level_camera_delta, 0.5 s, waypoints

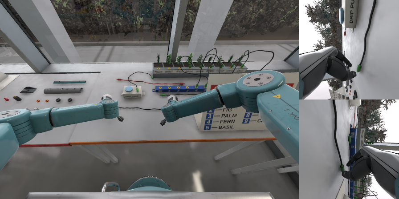R 179 526 401, 67 70 25, -29 -7 96, 10, tips 15 29 124, 15 65 126, 7 43 74. L -288 514 384, -70 70 9, -5 8 -100, 10, tips 15 -29 124, 15 -64 125, 7 -43 74. Base. Head 0 50. Camera 553, 0 77 64, 100 0 0

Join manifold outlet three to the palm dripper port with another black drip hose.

R500517500500500500499t500499500i500501500m500500499 L500529499500501500499t500500500i500500500m500500500 B500500500
